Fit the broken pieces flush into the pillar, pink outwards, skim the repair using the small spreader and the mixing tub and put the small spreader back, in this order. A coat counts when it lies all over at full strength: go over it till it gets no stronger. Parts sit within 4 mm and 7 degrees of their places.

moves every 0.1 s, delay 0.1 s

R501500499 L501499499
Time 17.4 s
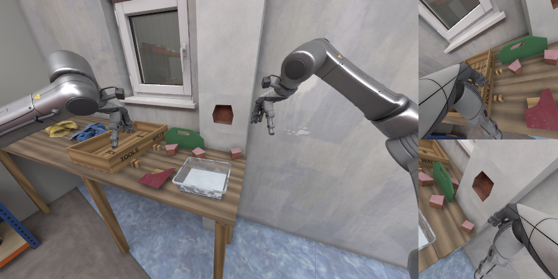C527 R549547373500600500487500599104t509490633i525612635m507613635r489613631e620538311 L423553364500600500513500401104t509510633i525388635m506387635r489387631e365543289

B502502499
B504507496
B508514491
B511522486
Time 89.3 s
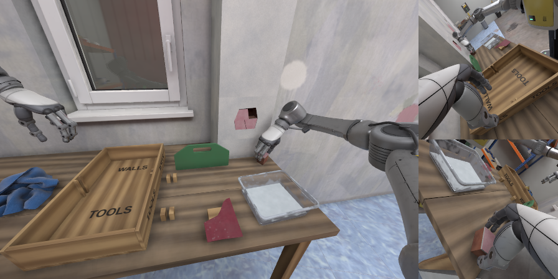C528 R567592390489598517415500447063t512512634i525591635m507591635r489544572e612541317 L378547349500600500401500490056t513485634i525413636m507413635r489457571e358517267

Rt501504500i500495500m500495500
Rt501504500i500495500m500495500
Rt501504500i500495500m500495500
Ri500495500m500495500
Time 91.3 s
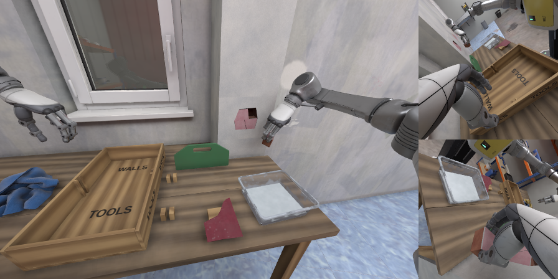C527 R567565386484593534425511434043t514521634i525580635m507580635r489545561e617528309 L378547349500600500401500490056t513485634i525413636m507413635r489457571e358517267

R502493486515488499500t502535489
R502494486515488499500t502535489
R502494486515489498500t502535489e514494481
R502494487515490497500t502535489
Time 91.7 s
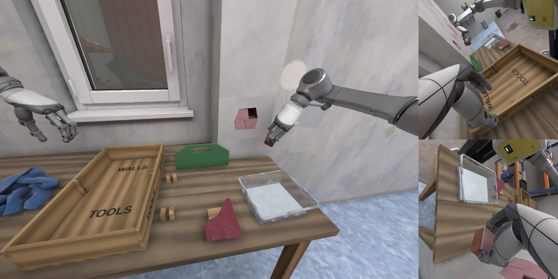C527 R568562381479584550438528427043t514521634i525580635m507580635r489547560e624527301 L378547349500600500401500490056t513485634i525413636m507413635r489457571e358517267

R501493487515490497500t502535489
R499494490515490496500t502535489
R496493493515490496500t502535489
R494492496515491495500t502535489
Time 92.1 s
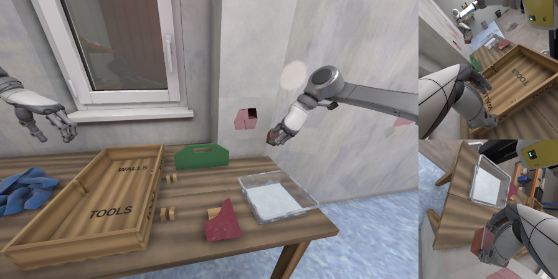C527 R568560377475572565452548427043t514521634i525580635m507580635r489547560e630525292 L378547349500600500401500490056t513485634i525413636m507413635r489457571e358517267

R493491497516492495500t502535489
R493491498516492495500t502535489
R492492498516493494500t502535489
R492491498516493494500t502535489
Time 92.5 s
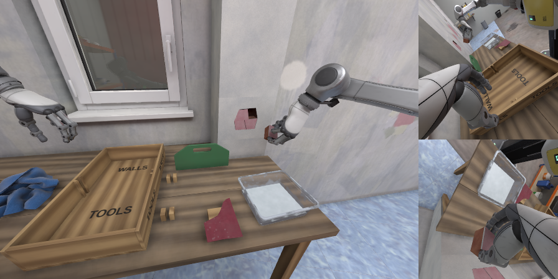C527 R565557377471558576465568435043t514521634i525580635m507580635r489547560e632524287 L378547349500600500401500490056t513485634i525413636m507413635r489457571e358517267

R492491498517494493500t502535489i499482496
R492492498517495493500t501535490
R492491498516495493500t501535490
R492491499516495493500t501535490
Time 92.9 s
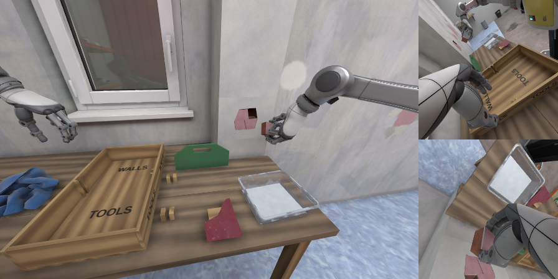C527 R562553377469543585477583450043t514521634i526580635m507580635r489547560e634523284 L378547349500600500401500490056t513485634i525413636m507413635r489457571e358517267

R492492499517496492500t501535489
R492493499517497492500t501535489
R492492499517498492500t501535489
R492492500516498492500t501535489
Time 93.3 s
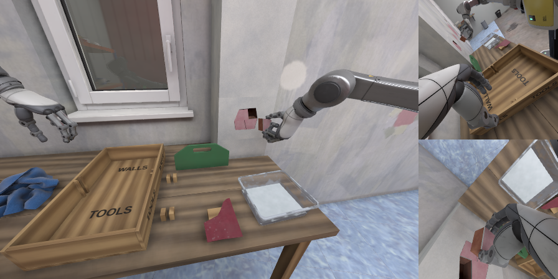C527 R558549378467523592492596474043t514521634i526579635m507580635r489547560e635522281 L378547349500600500401500490056t513485634i525413636m507413635r489457571e358517267

R491492503515499492500t501535489
R491493510513500494500t501535489e493495509
R492495518509500496500t501535490
R494497523505500497500t501535490
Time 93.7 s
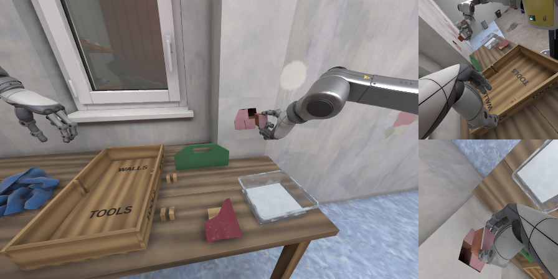C527 R554545380467505594504600496043t514521634i526579635m507580635r489547560e633520283 L378547349500600500401500490056t513485634i525413636m507413635r489457571e358517267

R496499523t501535489
R498499516501500500500t501535489
R500499506t501535489
Rt501535490
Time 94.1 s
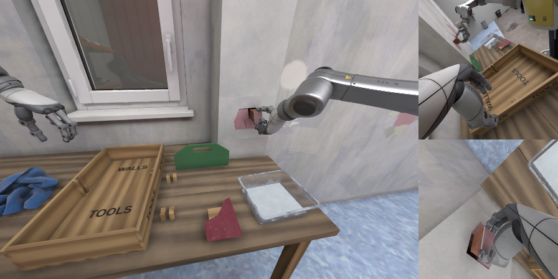C528 R552544390467502594507600500043t514521634i526579635m507580635r489547560e630520289 L378547349500600500401500490056t513485634i525413636m507413635r489457571e358517267

Rt501535490
Rt501535489
R500499501t501535489
R499498503t501535489
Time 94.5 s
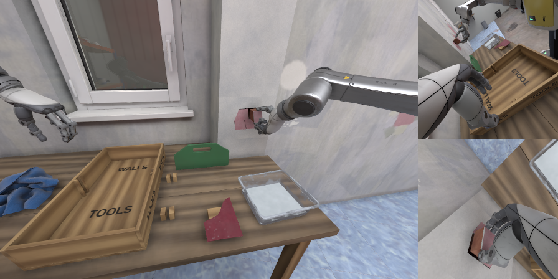C527 R552544390467502595506600500043t514521634i526579635m507580635r489547560e630520289 L378547349500600500401500490056t513485634i525413636m507413635r489457571e358517267

R499498505500500501500t501535490
R499498506t501535490
R499499507t501535489
R499499508t501535489
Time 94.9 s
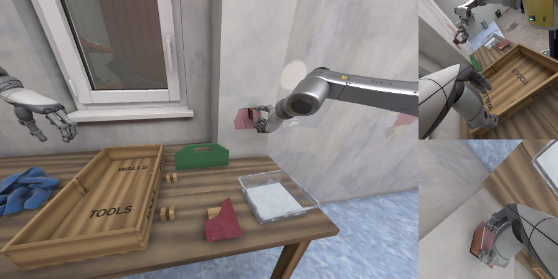C527 R552544392467502595506600500043t514521634i526579635m507580635r489547560e629520291 L378547349500600500401500490056t513485634i525413636m507413635r489457571e358517267

R499499509t501535489
R499499510t501535490
R499499508t501535490
Rt501535490
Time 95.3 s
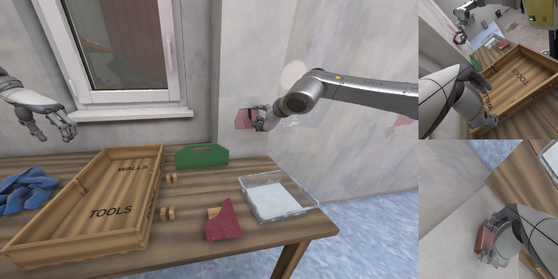C527 R551544397467502595506600500043t514521634i526579635m507580635r489547560e627521294 L378547349500600500401500490056t513485634i525413636m507413635r489457571e358517267

Rt501535489
Rt501535489
Rt501535489
Rt501535490
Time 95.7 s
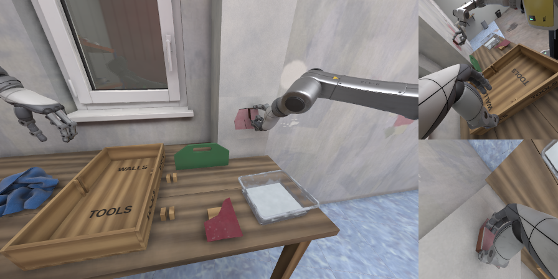C527 R551544398467502595506600500043t514521634i526579635m507580635r489547560e627521294 L378547349500600500401500490056t513485634i525413636m507413635r489457571e358517267

Rt500527493i498487497m500486495
Rt500509499i499495500m500495499
Rt500499500i500501500m499500500
Rm500501500
Ri500501500m500501500
Rt500500499
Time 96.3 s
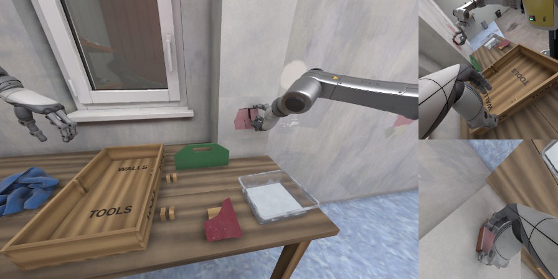C527 R551544398467502595506600500047t513519634i526582635m507582635r489547560e627521294 L378547349500600500401500490056t513485634i525413636m507413635r489457571e358517267

Rt500497500i500502500m500502500
Rt499494500i500505500m500505500r500498503
Rt499496500i500506499m500505499r500497507
Rt500499500i500503500m500503500r500497507
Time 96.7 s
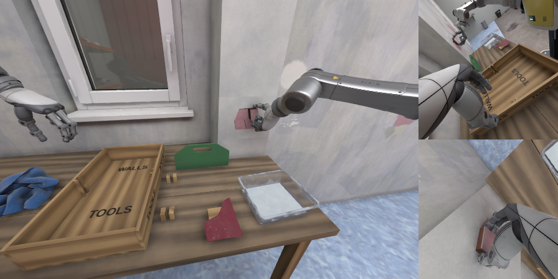C527 R551544398467502595506600500054t513515634i526585636m507586636r489546562e627521294 L378547349500600500401500490056t513485634i525413636m507413635r489457571e358517267

R501499497i500499500m500499500r500498507
R502499487
R503498478t500501500r500500503
R501492481502505500500
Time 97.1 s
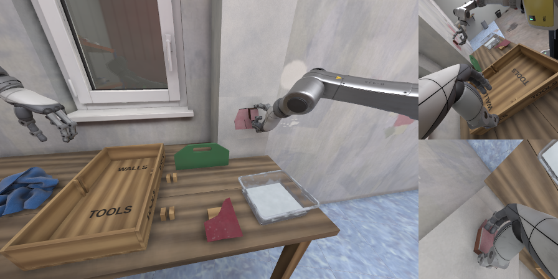C528 R552544394467502595506600500055t513515634i526586635m507586635r489543570e628521293 L378547349500600500401500490056t513485634i525413636m507413635r489457571e358517267

R497486490503510501500r500500501
R493482497504513501500
R493481500504513501500e483486514
R496487504502509501500
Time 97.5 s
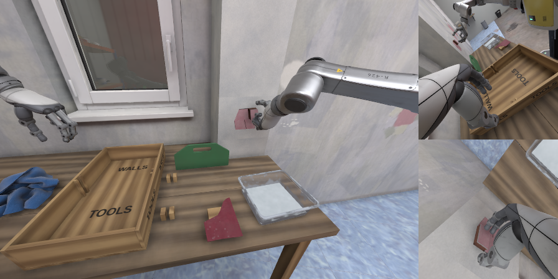C527 R551538391481497598505600504054t513516634i526586635m507586635r489543571e626518293 L378547349500600500401500490056t513485634i525413636m507413635r489457571e358517267

R498494507
R499500510
R499500511
R499500510
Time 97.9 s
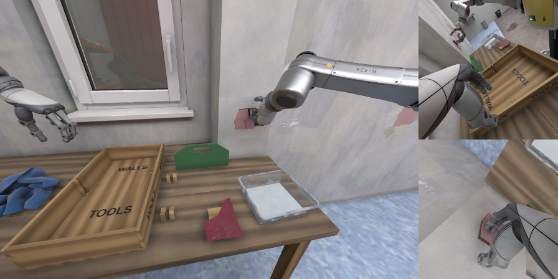C527 R550536395487496599504600505054t513516634i526585635m507585635r489543571e622515297 L378547349500600500401500490056t513485634i525413636m507413635r489457571e358517267

R499499508
R500499505
R500499503
hold
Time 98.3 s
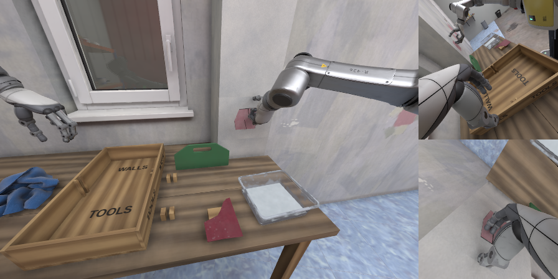C527 R550536398487496599504600505054t513516634i526585635m507585635r489543571e621516299 L378547349500600500401500490056t513485634i525413636m507413635r489457571e358517267

R500499501501500500500
hold
hold
R503499488t500501500i500498500m500499500
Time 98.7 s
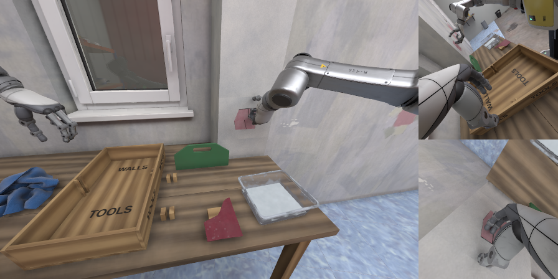C527 R549536398487496599505600505054t513516634i526585635m507585635r489543571e621516300 L378547349500600500401500490056t513485634i525413636m507413635r489457571e358517267

R504499474t501505500i500495500m500495500
R504500459499500500500t501508500i500492500m500492500
R500501450497502501500t502510500i500490500m500489500
R491505448493505503500t501509500i500495500m500495500e500490493
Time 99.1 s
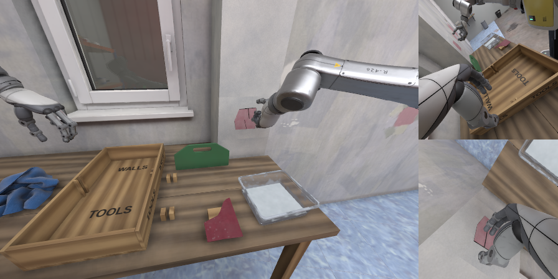C527 R550537386487496599504600504042t514521634i526579635m507579635r489543571e624516294 L378547349500600500401500490056t513485634i525413636m507413635r489457571e358517267

R481509451489507504500t500502500i500495500m500495500
R473512455486509505500t500502500
R470514457485511505500i500498500m500499500
R469513457485511505500t501512497i499494498m499494498r500501498
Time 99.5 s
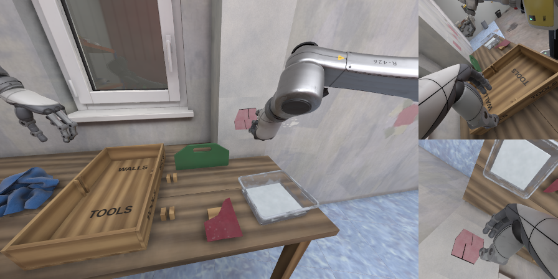C527 R542542366498512599497599488031t515527634i526573635m507573635r489543571e622511295 L378547349500600500401500490056t513485634i525413636m507413635r489457571e358517267

R470513457485511505500t500501500i499500500m500499500r500500501e465485524
R470514457485512506500t500503500i500498500m500498500r500500501e463485523
R470514457485513506500t500509498i499495499m500496499r500500498e461488523
R469514458486513505500t499498500i500501500m500501500r499500500e460489522
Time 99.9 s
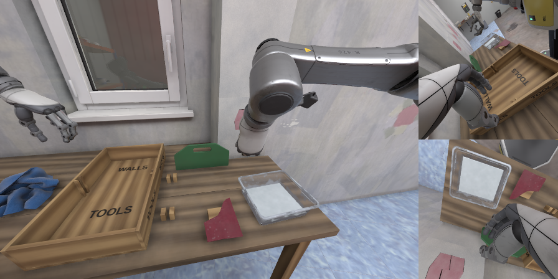C527 R529549348513532594486594469024t515531633i525571635m507571635r489543571e608505305 L378547349500600500401500490056t513485634i525413636m507413635r489457571e358517267

R469514458486513505500t499496501m500503501r500500501
R470514458486513505500i501505501r500500502
R470514459487513505500
R470515459487514504500
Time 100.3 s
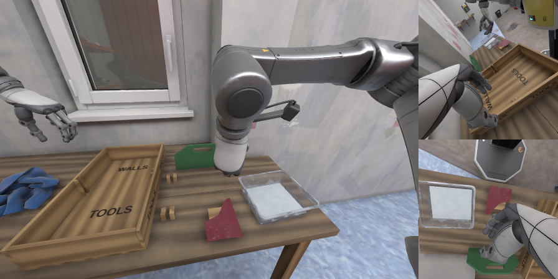C527 R518555332525549584474587457026t515530634i525572635m507572635r489543571e591500313 L378547349500600500401500490056t513485634i525413636m507413635r489457571e358517267

R470515458487515504500
R471515458487515504500
R471515458487515504500
R471516459488514504500
